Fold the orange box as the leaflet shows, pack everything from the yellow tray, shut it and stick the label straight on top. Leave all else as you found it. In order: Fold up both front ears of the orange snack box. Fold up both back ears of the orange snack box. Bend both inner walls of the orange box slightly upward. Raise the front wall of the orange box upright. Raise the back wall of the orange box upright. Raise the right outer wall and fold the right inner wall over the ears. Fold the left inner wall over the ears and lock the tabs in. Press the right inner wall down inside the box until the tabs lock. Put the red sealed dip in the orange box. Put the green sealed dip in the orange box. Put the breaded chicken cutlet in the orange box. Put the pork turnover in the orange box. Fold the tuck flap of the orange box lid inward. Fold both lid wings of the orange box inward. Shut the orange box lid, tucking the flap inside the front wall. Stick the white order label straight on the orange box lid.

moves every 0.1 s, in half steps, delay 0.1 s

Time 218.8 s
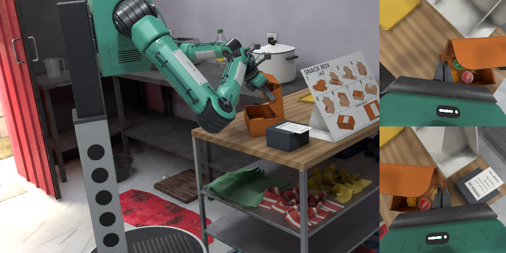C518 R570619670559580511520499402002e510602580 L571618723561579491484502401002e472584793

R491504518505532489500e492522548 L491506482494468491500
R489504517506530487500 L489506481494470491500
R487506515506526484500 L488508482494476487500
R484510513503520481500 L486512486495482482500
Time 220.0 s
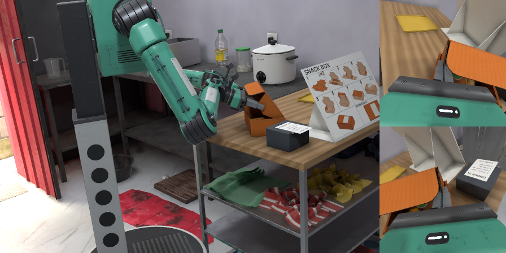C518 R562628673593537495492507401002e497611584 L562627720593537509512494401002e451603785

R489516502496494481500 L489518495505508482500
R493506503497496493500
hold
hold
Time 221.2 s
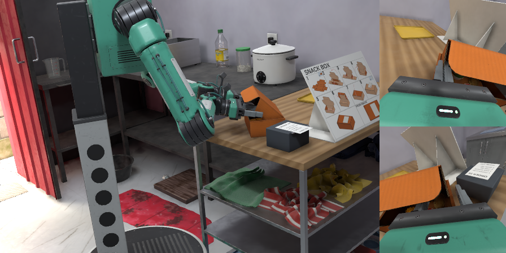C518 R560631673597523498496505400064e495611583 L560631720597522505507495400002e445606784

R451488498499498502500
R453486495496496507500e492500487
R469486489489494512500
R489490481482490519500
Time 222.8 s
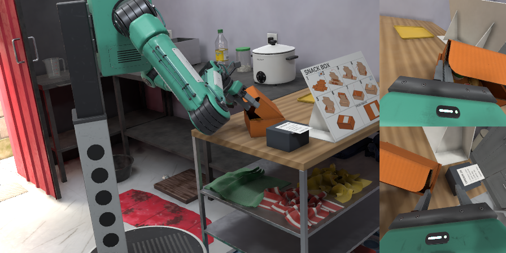C518 R551623661569572508543468416064e506596565 L560631720597522505507495400002e445606784

R504484508491470518500
R503486509491468518500
R503486509492468519500e534464489
R503484509492470519500e533464493
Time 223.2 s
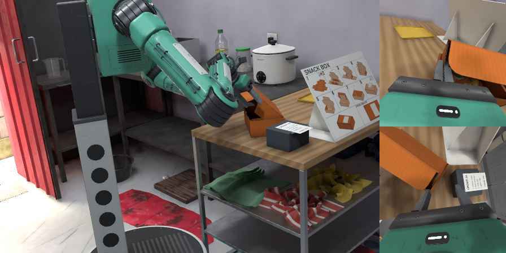C518 R552620663555582517566470431064e512589562 L560631719597522505507496400002e445606784

R503484509491470518500e531468497
R502486508491470518500e529470500
R502486508491470518500
R502484508491470518500 L500500500499500502500
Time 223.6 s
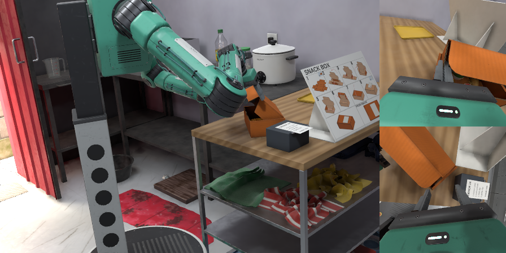C518 R553616665537590522585477453064e521581562 L560631719597522505507496400002e445606784

R502484508491470518500
R503484507491470518500
R503484507492468519500
R501484510493468517500
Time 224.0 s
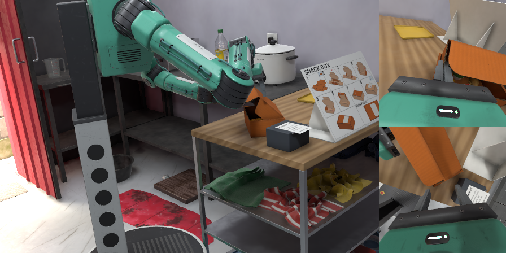C518 R553614666521595522595485473064e525577563 L560631719597522505507495400002e445606784

R498486511492470516500
R498488511491470518500
R500490524490476515500
R503490553489484509500
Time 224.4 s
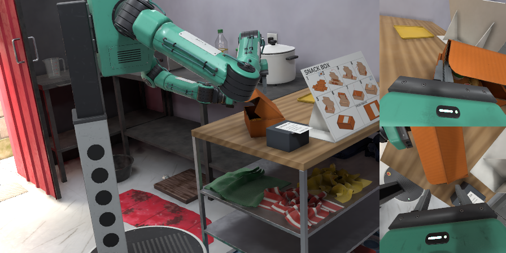C518 R554611668504598519600497496064e530573568 L560631719597522505507495400002e445606784

R505494578488492504500
R503500596487498501500
R499504603488500499500
R499504603488500499500
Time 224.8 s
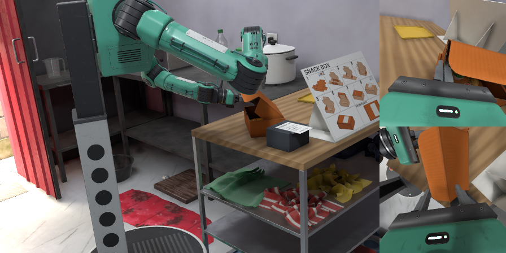C518 R554611686499599510600500502064e538573588 L560631719597522505507495400002e445606784

R501506599488500499500
R502508598488500499500
R504518577491502499500
R508532542
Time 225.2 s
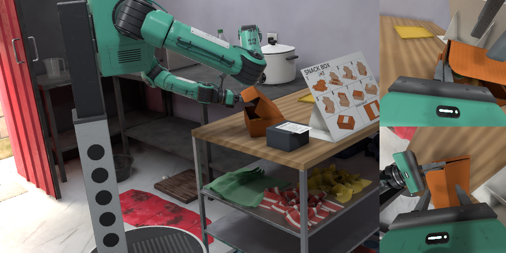C518 R555613708499600501600501502064e542573614 L560631719597522505506495400002e445606784

R508534510
R504518498
hold
hold
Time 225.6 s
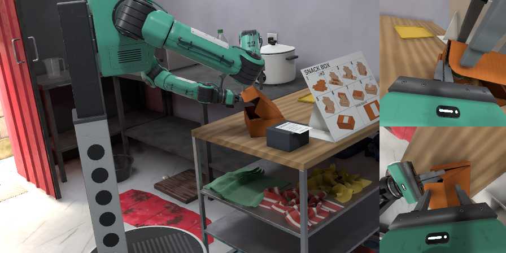C518 R556618711500600500600500501064e541574620 L560631719597522505506495400002e445606784

hold
hold
L497500501500500500522
hold
hold
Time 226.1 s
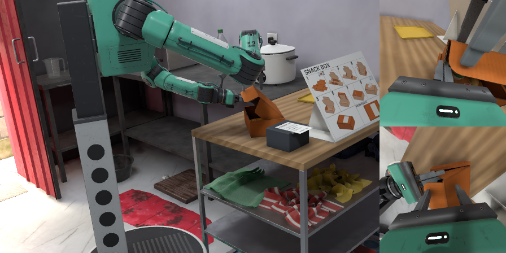C518 R556618711500600500600500501064e541574620 L560631719597522505506496400002e445606784

L498498499
L496498499
L476492496e493496510
L458486498499502502500
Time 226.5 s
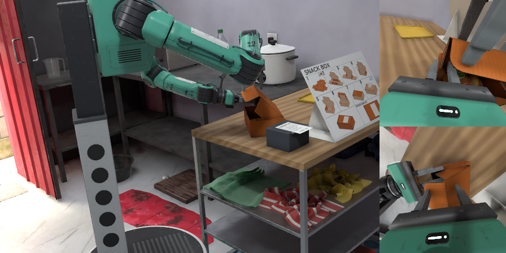C518 R556618711500600500600500501064e541574620 L559631720597522505506495400024e444606785

L461484519497504505500
L475482541495504511500
L498482554491506518500
L518486556486508524500
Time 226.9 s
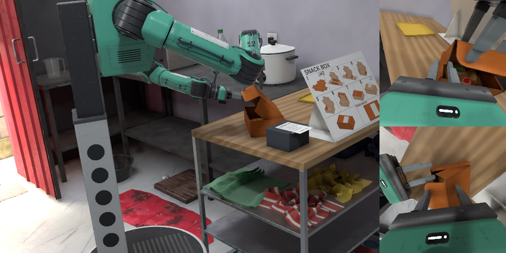C518 R556618711500600500600500501064e541574620 L552628725596529502504492400024e439602792

L527492539485510529500e538436554
L527498518484510530500
L529500507483510532500
L530502506483512532500
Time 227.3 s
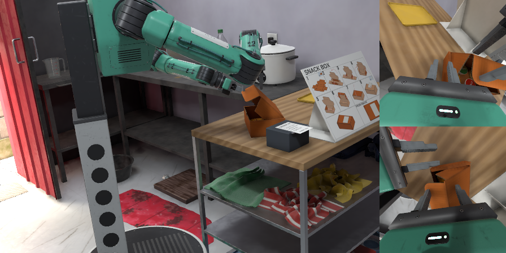C518 R556618711500600500600500501064e541574620 L558627733587548490500480402024e445590803

L533500505486512532500
L529500503485510533500
L529502503483510532500
L531502501483510532500
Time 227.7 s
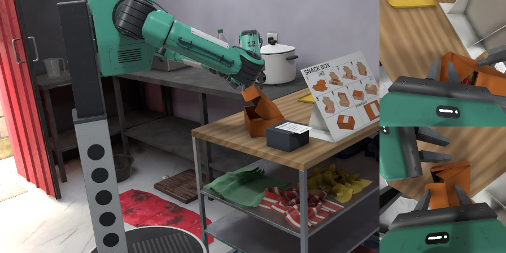C518 R556618711500600500600500501064e541574620 L565628734573565477498468405024e457578808

L527504499483510532500
L527506496483510532500
L531508494486514532500
L534510492487516530500
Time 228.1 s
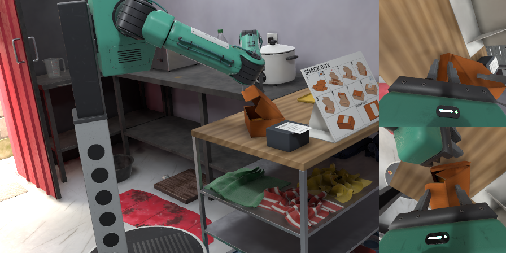C518 R556618711500600500600500501064e541574620 L572629735554576463500456410024e469566809

L535514487485516529500e561488459
L533518483485518529500
L532516481485518529500
L530518477485518529500
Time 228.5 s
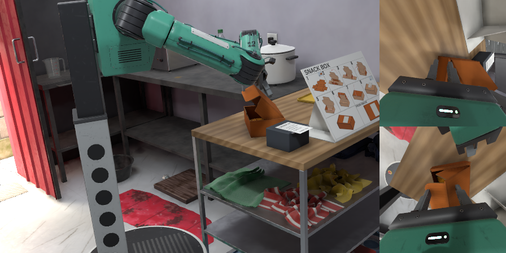C518 R556618711500600500600500501064e541574620 L580633733530580449499447415024e482562801

L530520477487520527500
L527520475488518525500
L521524461490514522500
L513530444494510516500
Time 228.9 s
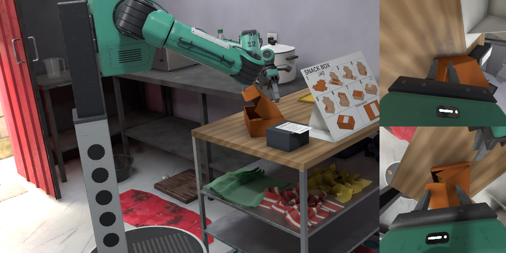C518 R556618711500600500600500501064e541574620 L587638727506578437499437422024e494567784

L502534429
L494534426
L490528440500500500500e509510458
L488518456
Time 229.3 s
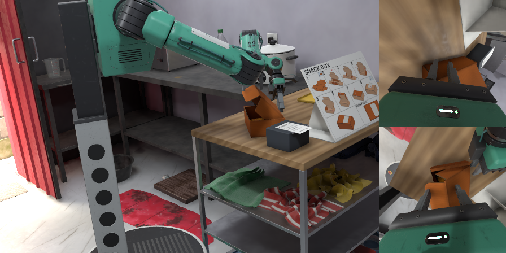C518 R556618711500600500600500501064e541574620 L588645713500577436500436423024e501571768

L487508472
L483504482
L488498492
hold
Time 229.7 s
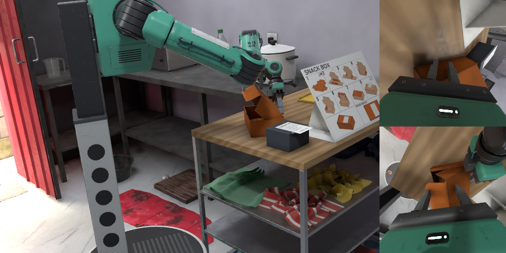C518 R556618711500600500600500501064e541574620 L586648707500576436500436424024e501572766

hold
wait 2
R496516495
R497532491
R501538491501502496500
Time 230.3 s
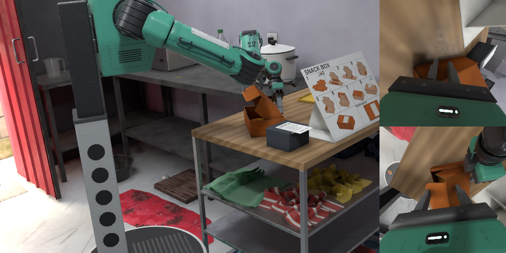C518 R556619711500600500600500501064e541574619 L586647707500576436500436424024e501572766

R508538496499502490500
R507538497499500480500e497506498
R503534499498500470500e498504496
R498532499499500466500
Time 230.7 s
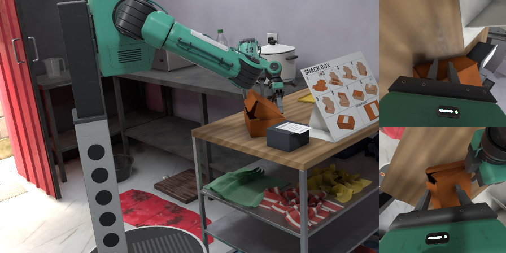C518 R557628710511599500599489501064e539577618 L586647707500576436500436424024e501572766

R493530500500500468500
R491528499501500481500
R491524499501500496500
R494516498500500514500
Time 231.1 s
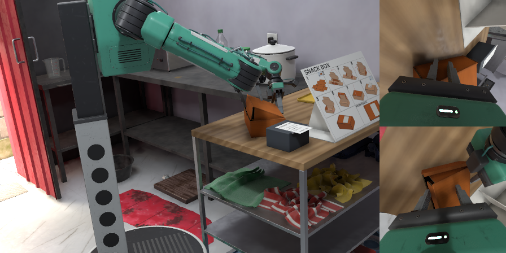C518 R556634710529596500596471500064e538579617 L586647707500576436500436424024e501572766

R496510499500500529500
R497504501502500523500
hold
hold
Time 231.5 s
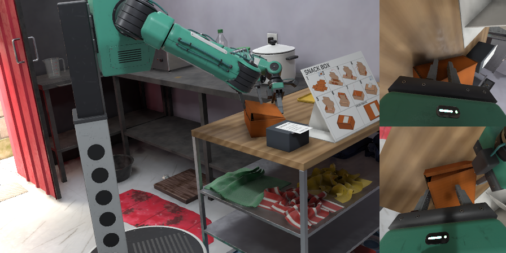C518 R556636710517599500599483501064e538580617 L586647707500576436500436424024e501572766

R487496498501500503524
R477492499499500504500
R468488500499500509500
R466484501501500513500
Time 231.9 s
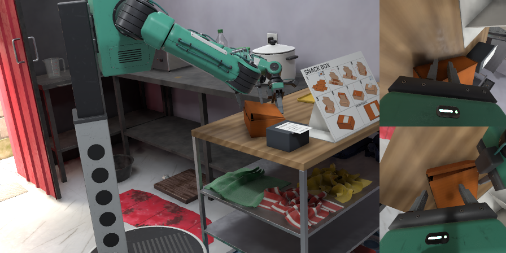C518 R553635710515599500599485501088e537580617 L586647707500576436500436424024e501572766

R461484500501500517500
R458486498499500519500
R468502500501500517500
R481520499501500513500
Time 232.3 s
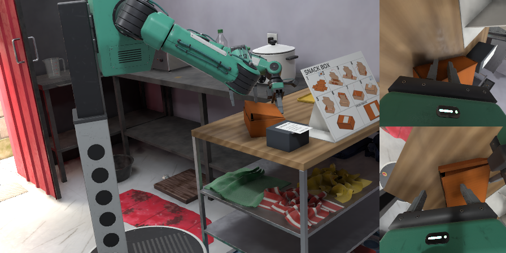C518 R546632710503600500600497500088e537581617 L586647707500576436500436424024e501572766

R491524499500500507500
R494520498499500504500
R496518499
R497518501
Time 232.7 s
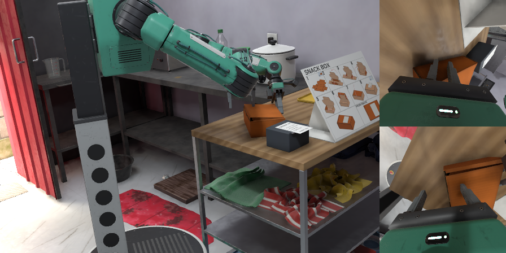C518 R543636710497600500600503501088e535583617 L586647707500576436500436424024e501572766

R497516501
R497516501
hold
hold
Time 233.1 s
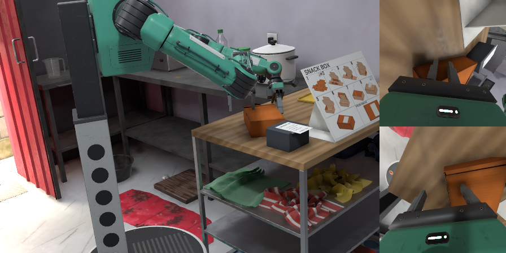C518 R543639710497600500600503500088e534585617 L585647707500577436500436423024e501572766

hold
R497476498501500503460 L506474513500500500504
R499446494501500503460 L514448526
R509428475504506508464 L519424539
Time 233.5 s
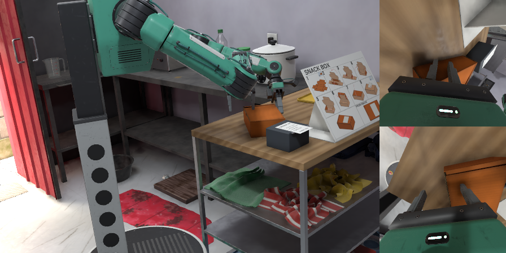C518 R543638710497600500600503500080e534584617 L586646708500576436500436424028e501572767

R517432449508512513500e516478443 L518418541
R530450424510518517500 L508428534502508494500
R539468410514520519500 L496450521504516491500
R539478406514522522500 L488472511506522487500
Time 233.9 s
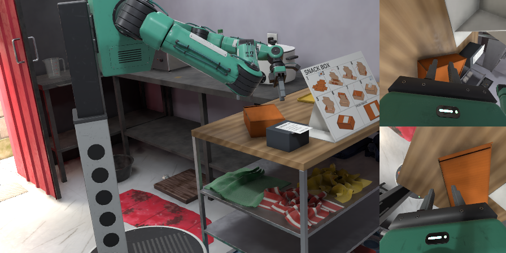C518 R549624698488599507599513490044e537580600 L590629717500577436495436423028e502563775

R539478406513522521500 L488486507507528483500e506484502
R541476407513522521500 L485494504507532483500
R541476407514522519500 L483494503507532483500
R540478409514522519500 L482494502508530481500
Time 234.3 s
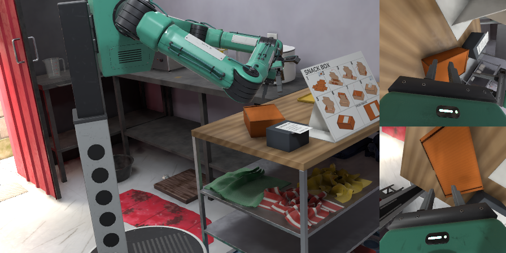C518 R557619680476595519594528478044e534579585 L588626718496580440475442423028e502561777

R540476409514522522500 L482496502508530481500
R540476409514522522500 L482496502508530481500
R540478409513522521500 L482498502507530483500
R544486409513524521500 L481498504507530483500
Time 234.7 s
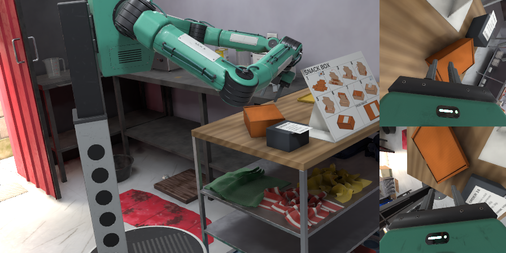C518 R567615660466588534583545467044e528577568 L584626719495584446450451428028e501560779

R547494411514524522500 L481498504507532483500
R548506414514524522500 L481496504508532481500e500488507
R549518420514524522500 L482496502508530481500
R550530425514526522500 L482496502508530481500
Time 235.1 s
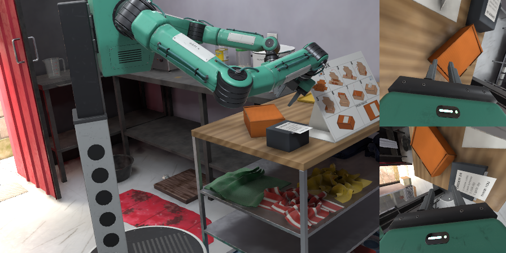C518 R578613640460577549568561459044e524574559 L581625719494588453429463441028e500558782

R552538429514526522500 L482496502507530483500
R551544435513524521500 L482496505507530483500
R545546444512520518500 L483498503507530483500
R535536458510516514500 L482496502507532483500
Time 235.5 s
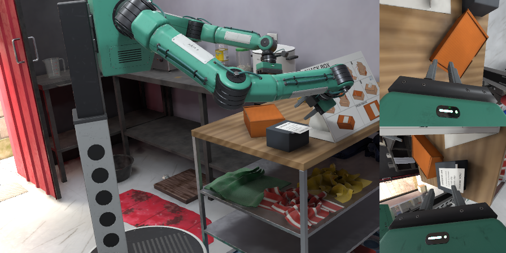C518 R590622624458564565547576456044e524576561 L577625719496591459413477457028e499556785

R525526473506512509500 L481496504508532481500
R511512488502506504500 L482496505508530481500e497490512
R501500498 L482496502507530483500e498488511
L482496502507530483500
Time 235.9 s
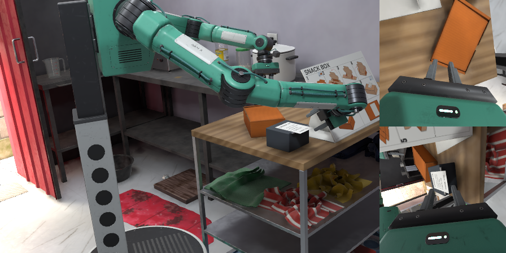C518 R596628617460556572537582457044e527577567 L574625720500594465403492478028e497555789

L484496502507528483500
L490498501503518488500
L494498501
hold
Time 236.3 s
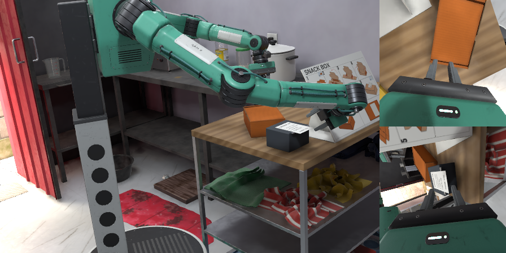C518 R596628617460557572537582456044e527577567 L572624720504595469400504497028e496553791

hold
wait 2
R496498502
R495496504
R497496505
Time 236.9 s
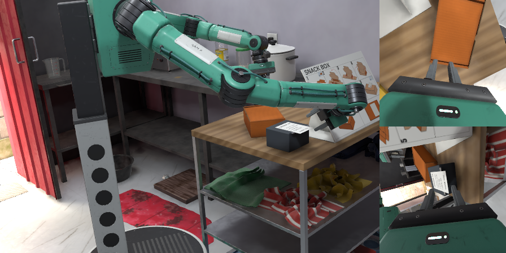C518 R596628617460557572537582456044e527577567 L572624720504595469400504497028e496553791

hold
hold
hold
R486516517
R475534534e493516507
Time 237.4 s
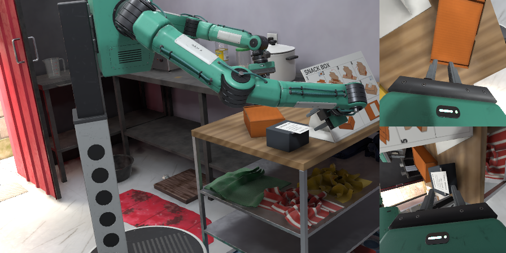C518 R596628618460557572537582456044e527577567 L572624720504595469400504497028e496553791

R474534535500502500500e491516506
R481524525
R484520523
R486516522
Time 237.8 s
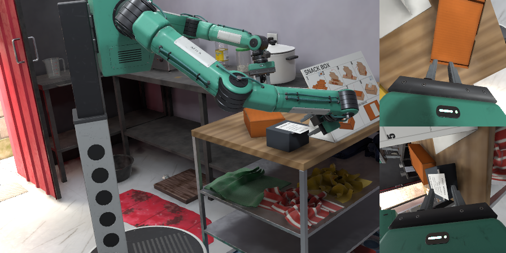C518 R592635624460557572537582456044e525580567 L572624720504595469400504497028e496553791

R490508515
hold
hold
hold
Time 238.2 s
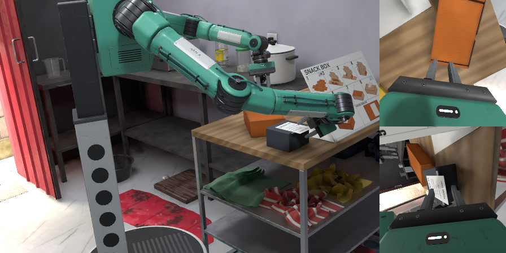C518 R590638627460557572537582456044e524582568 L572624720504595469400504497028e496553791

R497496501500500500496
hold
R496496502500500500496
hold
R497498501500500500496
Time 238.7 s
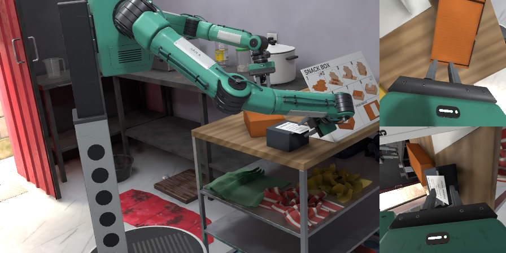C518 R590637627460556572537582456036e524582568 L572624720504595469400504497028e496553791

hold
R499498502500500500496
hold
R496496502500500500496
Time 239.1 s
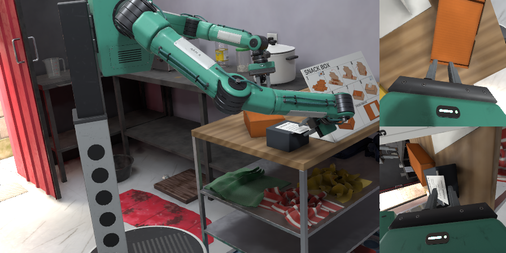C518 R590637627460556572536582456028e524582568 L572624720504595469400504497028e496553791

hold
R497498501500500500496
hold
R496498502498500499496
